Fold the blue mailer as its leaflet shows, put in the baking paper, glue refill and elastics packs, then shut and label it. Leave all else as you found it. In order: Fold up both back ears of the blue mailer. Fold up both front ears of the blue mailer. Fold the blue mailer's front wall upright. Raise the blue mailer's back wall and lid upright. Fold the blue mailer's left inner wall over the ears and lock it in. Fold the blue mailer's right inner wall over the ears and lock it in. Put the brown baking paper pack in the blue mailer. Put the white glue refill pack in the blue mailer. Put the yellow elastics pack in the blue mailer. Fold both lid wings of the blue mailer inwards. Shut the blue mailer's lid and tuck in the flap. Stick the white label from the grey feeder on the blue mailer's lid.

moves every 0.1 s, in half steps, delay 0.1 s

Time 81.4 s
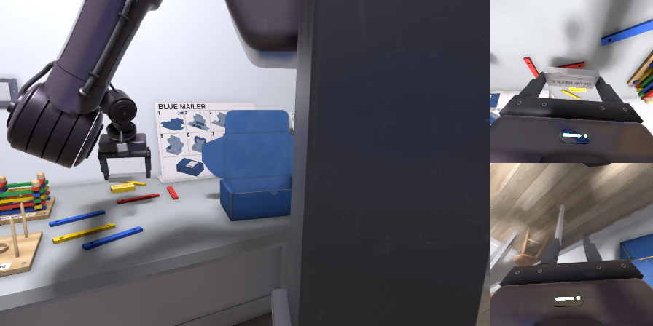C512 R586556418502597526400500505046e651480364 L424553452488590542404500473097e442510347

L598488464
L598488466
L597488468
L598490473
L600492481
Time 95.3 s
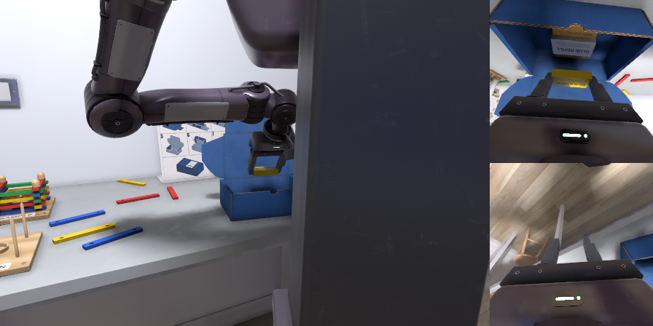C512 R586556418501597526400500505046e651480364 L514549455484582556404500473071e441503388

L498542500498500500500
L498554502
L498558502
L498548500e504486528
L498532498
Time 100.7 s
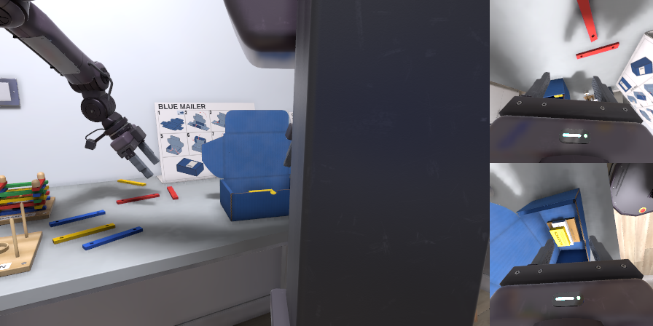C512 R531546443471594517509521403070e620485405 L435549460554581522491480597083e403458376

R502484498e498484502 L502482498e503488505
R502466498e498468502 L503466497e503472507
R502454498e498458502 L501452496e501462504
R503446497e497454503 L501444496e502458502
R501446496e497452505 L503446497e501458504
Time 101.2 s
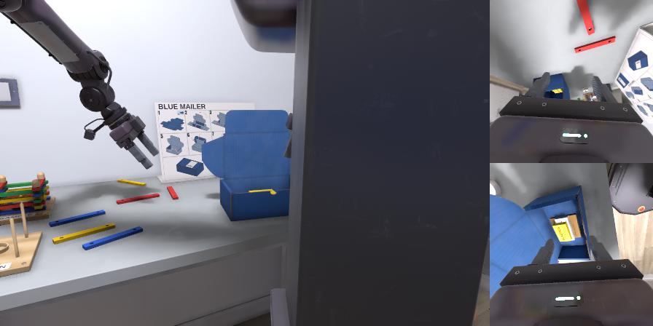C512 R531537443471594517509521403070e621476405 L435539460554581522491480597083e403449376

R500454498e497456503 L503454497e503460507
R502458498e498458502 L502458498e503462507
R502458498e498458502 L502458498e503464507
R502462498e498460500 L502462498e505466507
R503476497e498468498 L503474497e504474509
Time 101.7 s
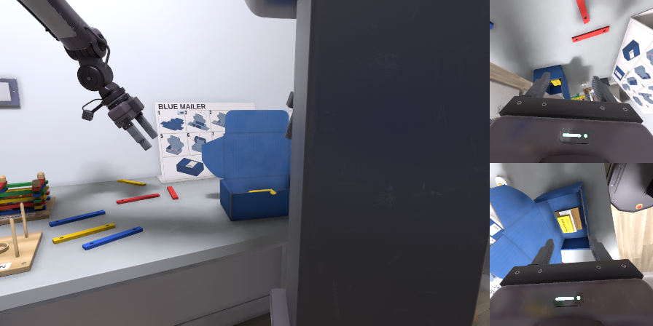C512 R531525444471594517509521403070e620464405 L435528460554581522491480597083e403437376

hold
hold
hold
R500496500
hold
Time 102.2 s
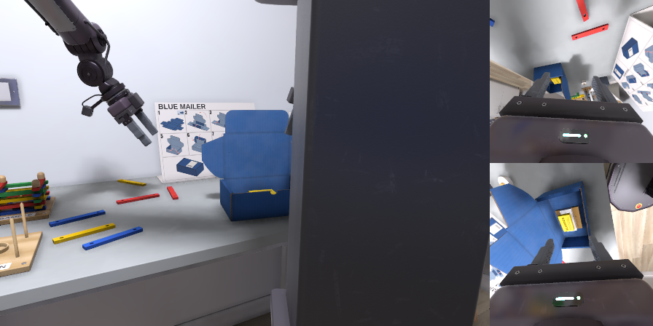C512 R531524444471594517509521403070e620462405 L435527460554581522491480597083e403435376

B500498501
B500490505
B501477512
B502463519
B503452524
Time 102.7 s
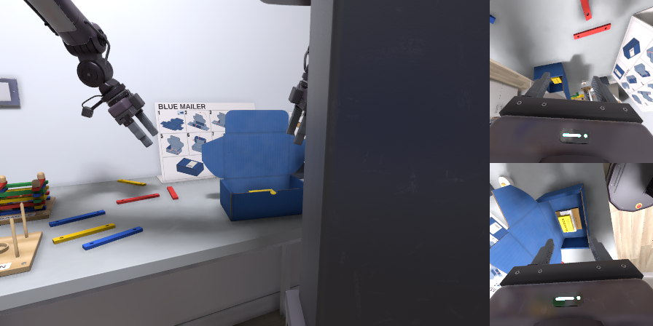C512 R535524443471594516512521403070e628462408 L439527457554581524487480597083e411435372

B503444528
R507498497 B504440530
B504441530
B504447528
B503455524
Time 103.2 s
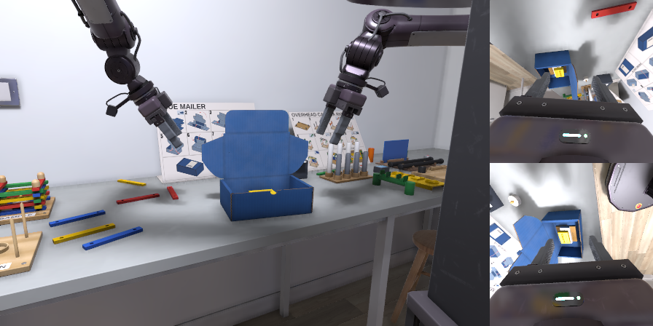C512 R557524445468594513523521405070e650462420 L460526448550581530477479595083e439435360

B502466518
B501479511
B500492504
hold
hold
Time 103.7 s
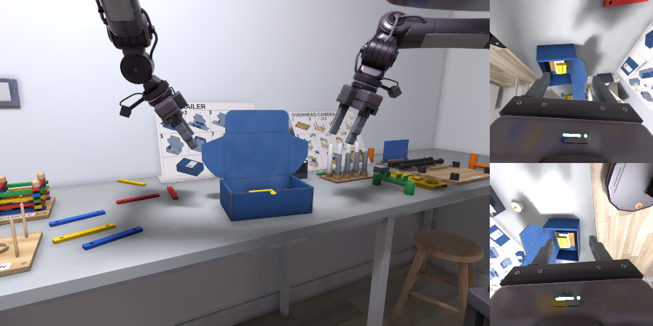C512 R563524446468594512526521406070e657462425 L466526445549581532473479594083e449435357

hold
hold
hold
hold
hold
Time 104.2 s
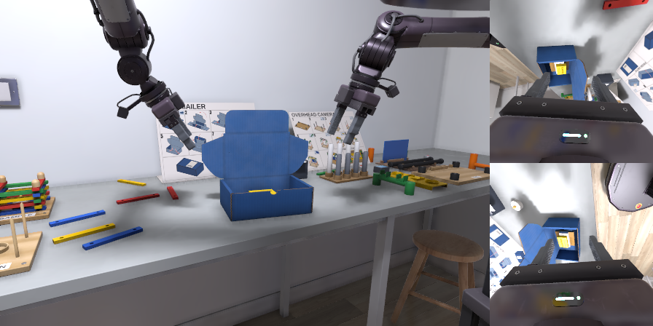C512 R563524446468594512526521406070e658462424 L466526445549581532473480594083e449435357

hold
hold
R494486517e490482516
R489474539e481464531
R482472562e468464534
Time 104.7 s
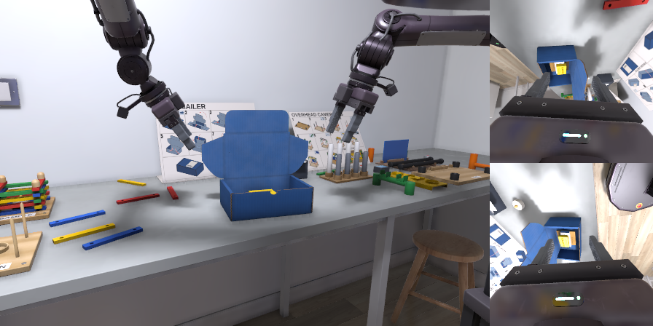C512 R561521450468594512526521406070e656458428 L465527445549581532473480594083e449435357

R477480577
R474494582
R474510578
R480522563
R486522544
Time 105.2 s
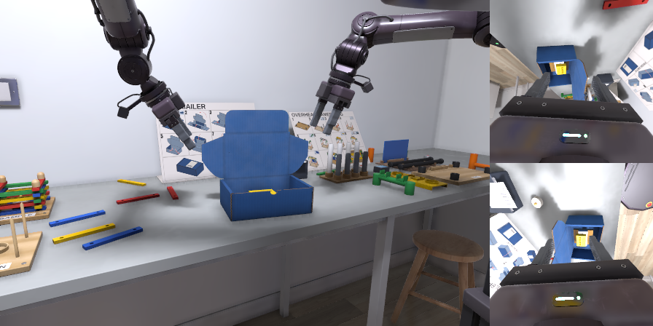C512 R553522471468594511526520406070e644454433 L465527445549581532473480594083e449435356

R495514521
hold
hold
hold
hold
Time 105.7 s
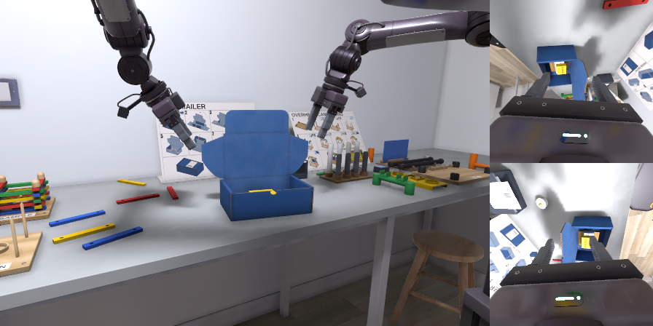C512 R552524474468594512526521406070e642454433 L465527445549581532473480594083e449435356

hold
R496514501500498500500 L516502518500500500487
R491532502 L531510538500498500500
R489542504 L538526539
R489544506 L536538531
R487538503 L533542520502500502500
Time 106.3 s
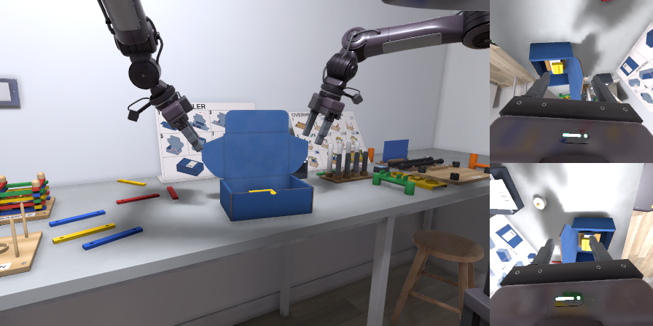C512 R550531475468594511527520406070e637456433 L471531452550581532473480594077e451442363

R490532500502498500500 L528538512
R495516497 L518522504
R502504498 L506506499
R504498499
hold
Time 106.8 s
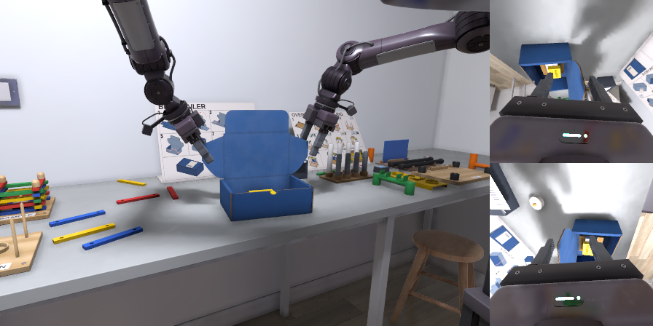C512 R548537476468594512528521406070e635458432 L475538455549581532473479594070e453445366

hold
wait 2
R503496497
hold
R504498499
hold
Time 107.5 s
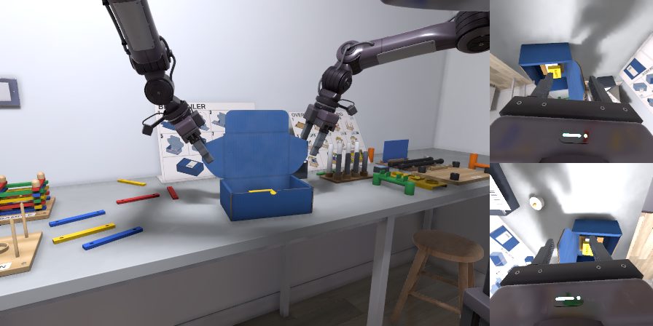C512 R548537476468594512528521406070e635457432 L475538455549581532473479594070e453445366

hold
R503498497500500500460 L503498497500500500460
R503498497500500500460 L503498497500500500460
R503498497500500502460 L503498497500500500460
hold
R502498498500500500460
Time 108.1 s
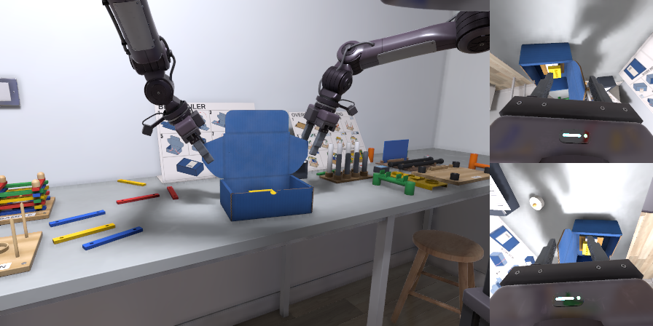C512 R548537476467594511528521406047e635458432 L475538455549581532473479594062e453445366

R502498498500500500460 L502498498500500500460
R503500497500500500467 L502498498500500500460
L502498498500500500466
hold
hold
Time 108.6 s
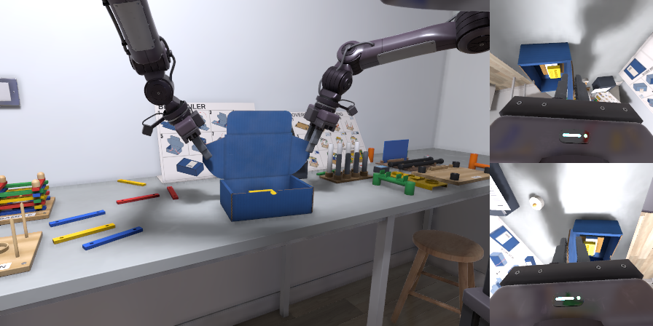C512 R548537476468594511528521406003e635458432 L475538455549581532473480594003e453445366

R502498498
hold
R503498497500508502500 L503498495502492498500
R504500491499520504500 L506500491503480497500
R506502483501532506500 L508502483503468495500
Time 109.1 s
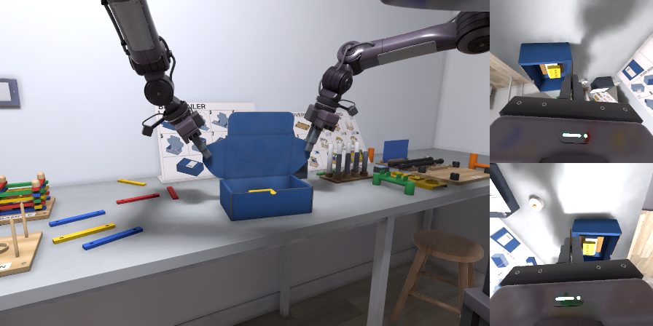C512 R548537475467594513521520404002e636459431 L476538455547580536465479592002e452445363

R505502477498542510500 L511502480504458493500
R502502474497550512500 L513504478502450490500
R497504475497556512500 L515504481503446488500
R495504476497558512500 L518506482503444488500
R493504476497558512500 L522506484505442489500
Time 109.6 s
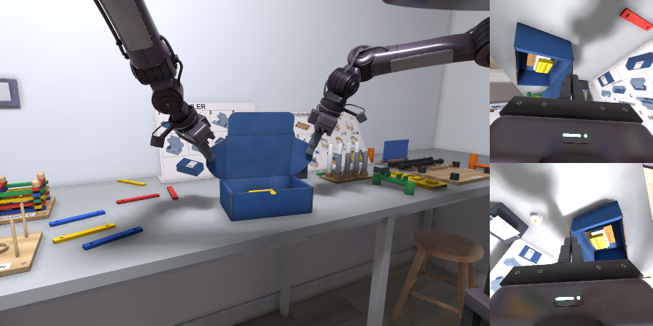C512 R548538469468591527472518406002e642468424 L479540450532575558426482565002e450440350

R491504475495558513500e493528476 L524506485505442489500
R489504477495556513500 L525506487503444488500
R486502479495556511500 L525506489503444488500
R484502480495558511500 L526504492503444488500
R482502482497556512500 L526504493505446489500
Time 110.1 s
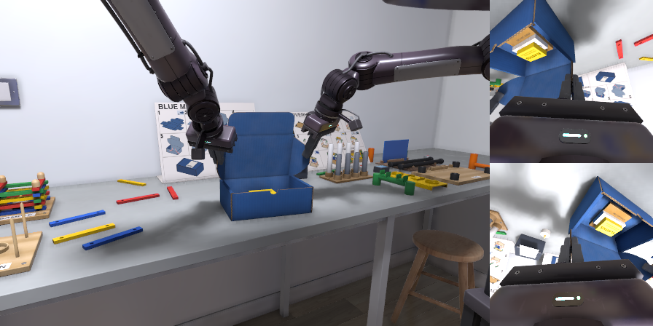C512 R544539463476589540425509434002e639476416 L485540447504570571401491514002e451443346

R481502484499554512500 L526506495507448489500e520552504
R484504482501550513500 L525506497508452490500
R487506485505544513500 L523508497512456492500
R489510483513532515500 L522514495520466494500
R494514482521520515500 L517518489527478500500
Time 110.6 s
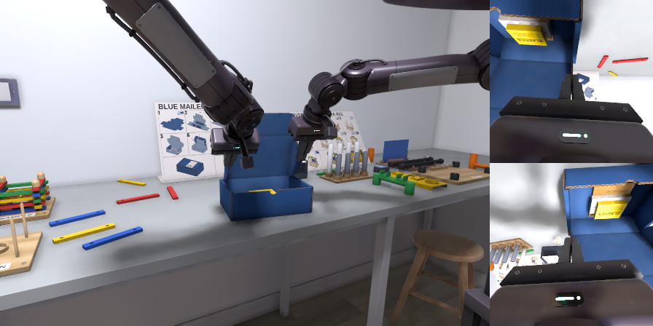C512 R540541459485584553404500473002e635479414 L490542446477563575404501470002e459460346

R500520482528510512500 L512522484530490505500
R502522480532504511500 L510526484531496509500
R506524483533500509500 L508528483532500511500
R507524485533498509500 L505526485530504511500
R508524490529496506500 L503524488526504512500
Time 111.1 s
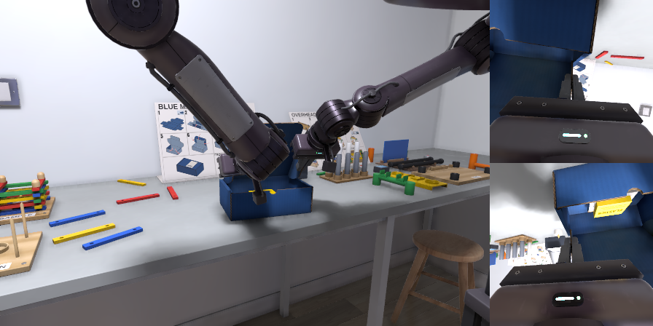C512 R540548455480562575403497476002e629468424 L492548442471535589406504467002e471475344

R508520492526496504500e449480509 L504522491522504511500
R508512493518498504500 L504516493515502507500
hold
L504504499500500502500
R504500499500500500500
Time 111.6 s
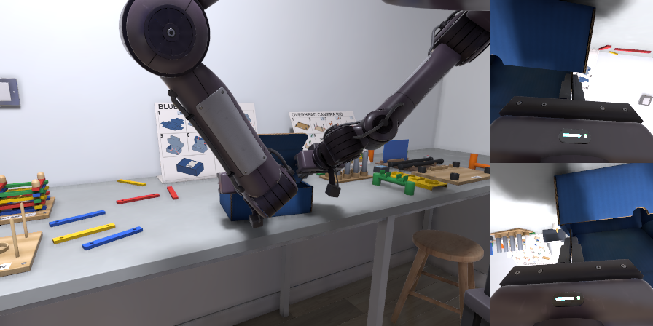C512 R541551454477551583403498474002e621465425 L492551441471522593405503469002e477480344

L502502498
L502502498
R503498497500500500540
R503498497500500500540
R502498498500502502540
R502498498500502502540
R502498498500500502540
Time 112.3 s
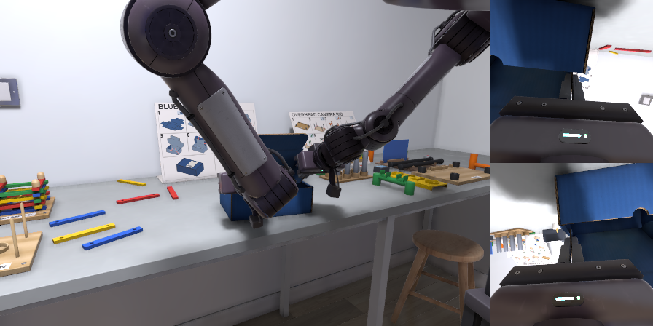C512 R541551454477551583403498474016e621466425 L492551441470522593405503469002e478480344

R501498496500500500534
hold
hold
R502500498
hold
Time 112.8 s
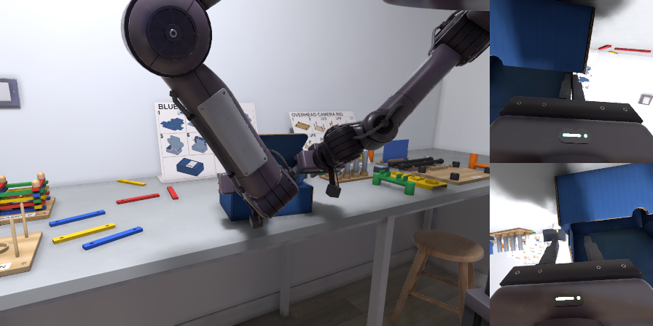C512 R541551454477551583403498474050e621466425 L492551441470522593405503469002e478481344

R505490485
R513474462
R521462453499492496500
R528456459499480487500
R532458476500468480500
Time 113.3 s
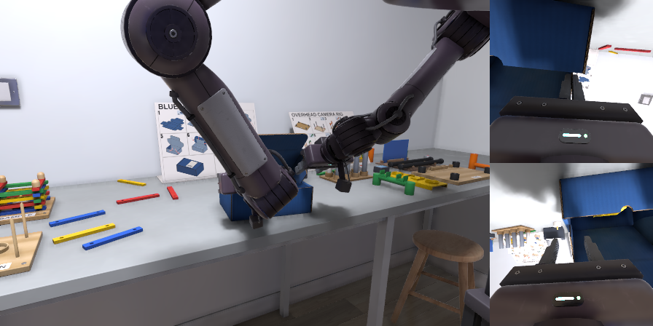C512 R545544446473553580406502467050e624459430 L492551441470522593405503469002e478481344

R536462496500456473500
R538464506499448467500e561420540
R539466507500446465500e562414532
R533466509499446467500e574428518
R519464515499444469500e587452503
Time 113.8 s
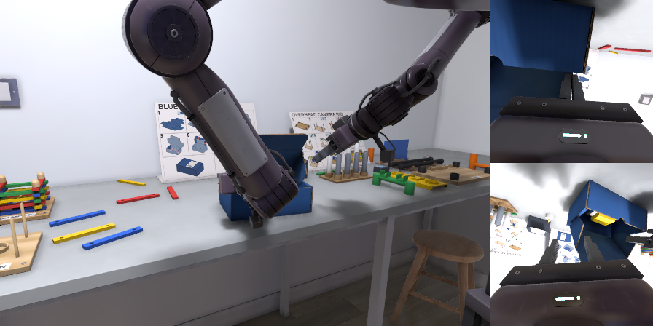C512 R554534447456564563435526428050e640439439 L492551441470522593405503469002e478480344

R499460522498444473500e583468494
R481458531497442475500e554466496
R472458535497442477500e515448505
R467458536497444477500e481436512
R454466523495450478500e454446514
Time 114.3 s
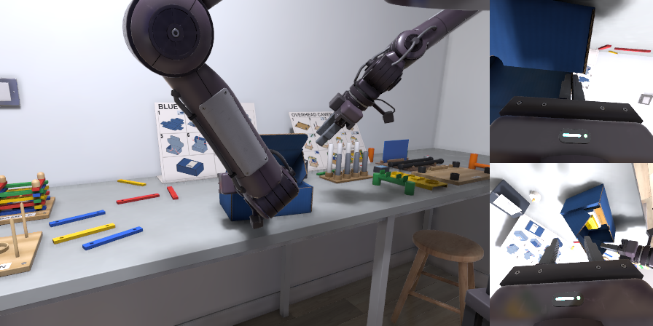C512 R549523455446577534490534407050e650426440 L492551441470522593405502469002e478481344

R432478503491458484500e431470513
R415490487488466487500e410490509
R407496477488474491500e403496505
R413496477489480493500 Le496498509
R427498480491484494500
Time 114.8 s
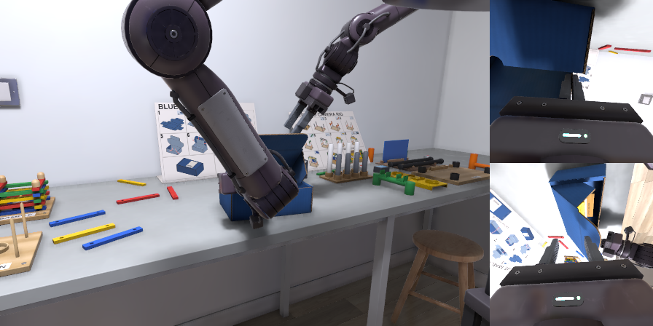C512 R527520453449585509522524406050e627422441 L492551441470521593405502469002e477481344

R451500483495488497500
R484508482
R504512482
R510514482
R510516482
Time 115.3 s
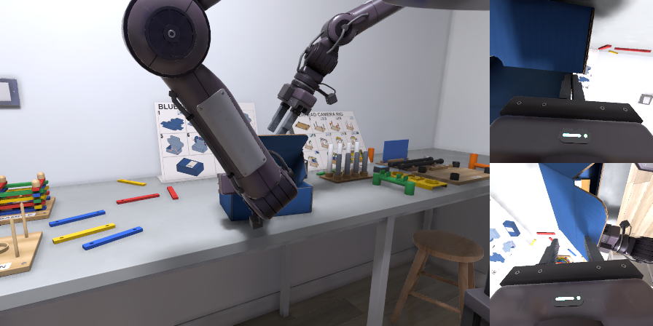C512 R520522448449586505528521406050e621424440 L492551441470521593405502469002e478480345

R509522479
R509526479
R508530481
R507534485
R505534489
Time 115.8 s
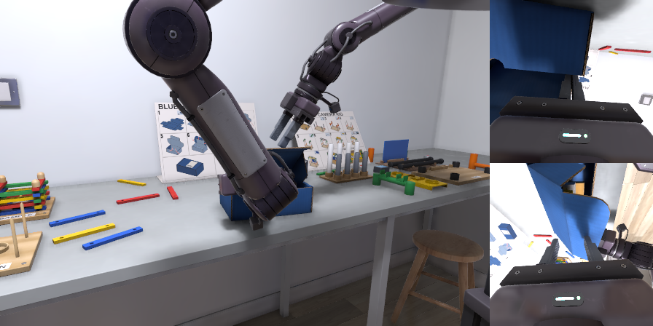C512 R522529445449586505527521406049e621428440 L492552441471522593405502469002e478481345

R504532493504500501500
R502528498512500503500
R502524500516500503500
R504516499514500503500
R505508497504500501500
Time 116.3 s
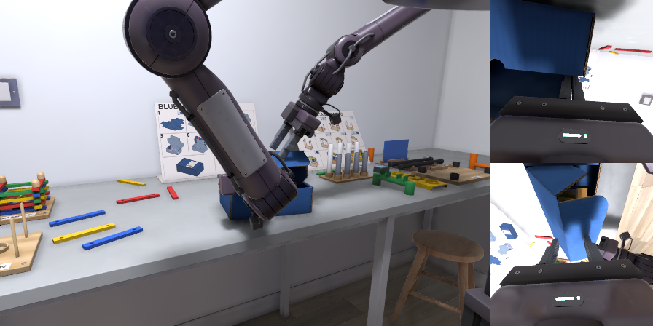C512 R521534445447584512527530409050e620432439 L492552441471522593405502470002e478480345

R505500495487500495500
R503492495481500494500
R503484497e496486501
R505484497498500500500
hold
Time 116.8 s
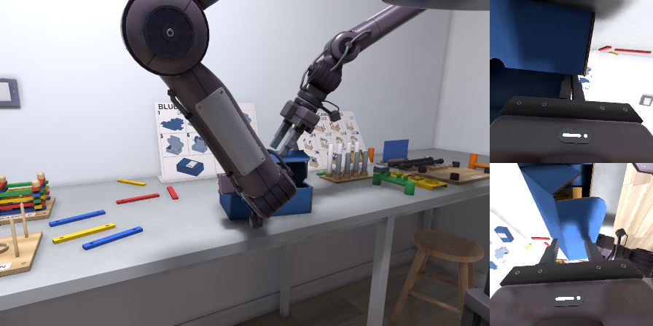C512 R522532444449586505528521406050e620430440 L492552441471523593405502470002e477480345

hold
hold
L502498498500500500522
hold
hold
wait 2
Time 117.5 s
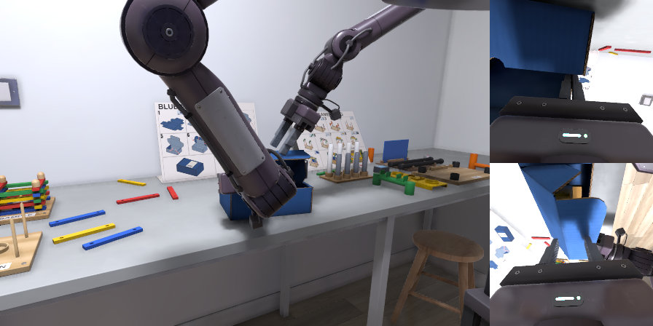C512 R522532444450586505528521406050e620430440 L492552441471523593405502469016e477480345

hold
L503498495
L510490472
L516482446500502500500
L506476436495506497500
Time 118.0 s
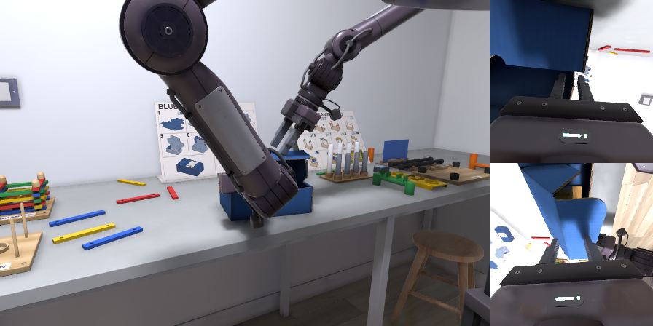C512 R522532444449586504528521406050e620430440 L493550437471523593405502470024e476479342

L487472440487514495500
L456470458475524490500e408390480
L431470477468532487500e398352490
L432472501463540492500e413342514
L444478520459544501500
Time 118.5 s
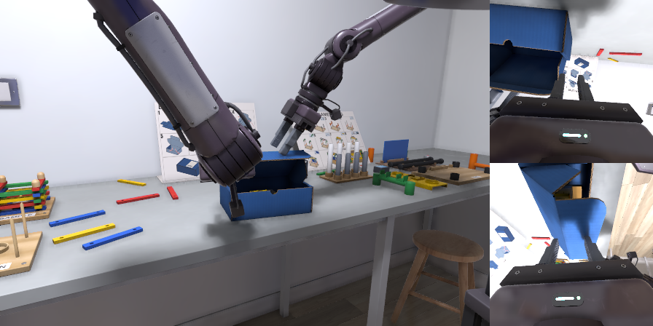C512 R522532444450586505528521406050e620430440 L483543426493544590401506489024e453448338

L461486547462544516500
L481494569467544530500
L489498579469544536500
L489498579471546537500
L491500580470546534500
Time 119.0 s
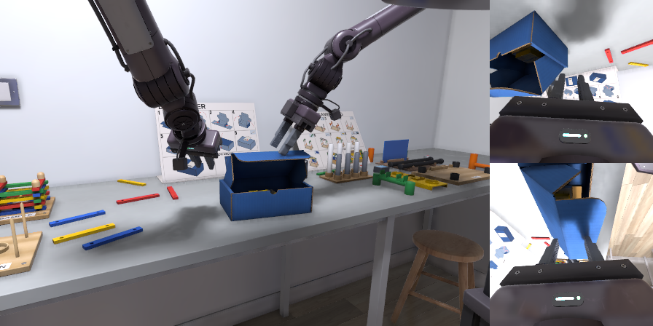C512 R522532444449586504528521406050e621430440 L475541443512571569406487531024e449437346

L495502579470546534500
L522508577475548529500
L556514572479552520500
L577518566483554513500
L589520563486554509500
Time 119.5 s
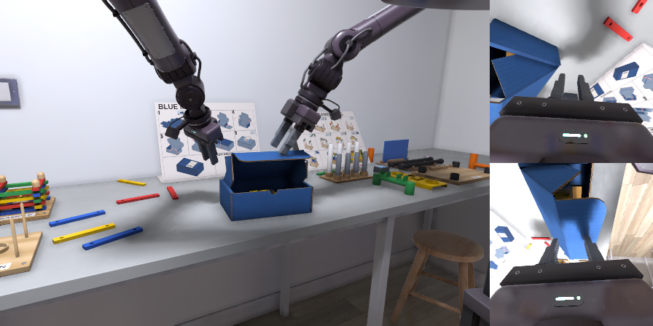C512 R522532444450586505528521406050e621430440 L480543465518588544436477573024e458454368

L592522557488550508500
L587524552490546506500
L574534537493532505500
L561546522495516503500
L548548505498506502500
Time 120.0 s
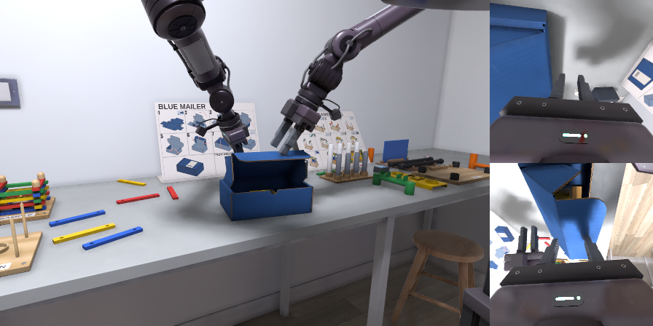C512 R522532444449586504527521406050e620430440 L503552479528592526471483594024e475461393

L537540492500502500500
L525524479
L517508469
L507498477
L503498488
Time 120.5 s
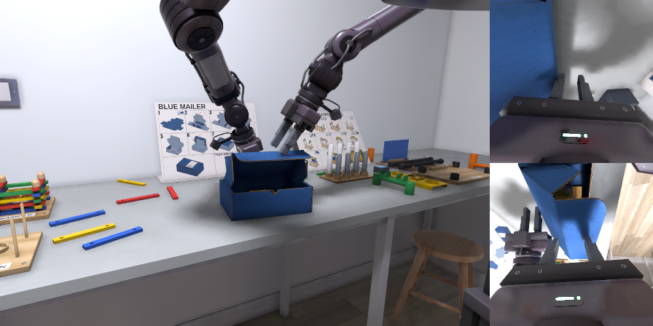C512 R522532444450586505528521406051e620430440 L510560476528593525472483595024e476464391

hold
hold
R503512497
R504524493502500500500
R504530493514500503500
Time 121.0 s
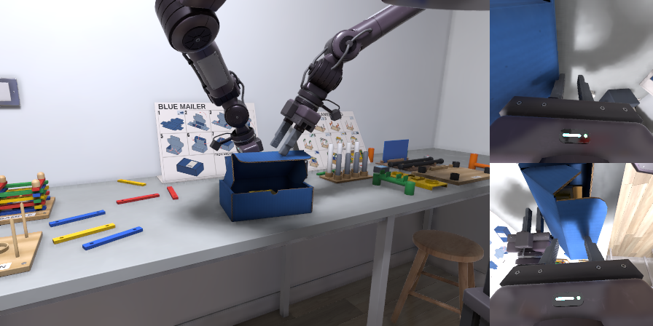C512 R522533444450586504528521406051e620431440 L510560475528593525472483595024e476464391

R503530497525500508500
R502530500525500508500
R500524508517500506500
R497522512512500503500
R497518514
